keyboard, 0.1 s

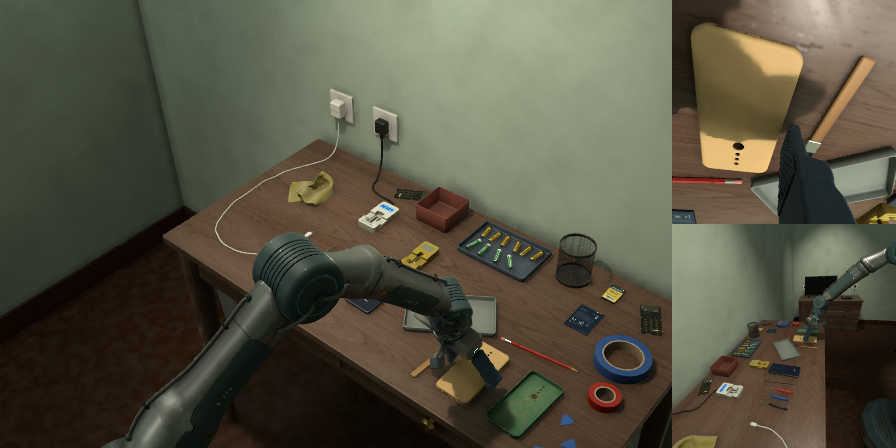R 169 1261 1132, 13 93 33, -71 -15 69, 90. Camera 1295, -4 62 78, 100 6 0

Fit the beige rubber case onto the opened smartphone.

> d1 f4
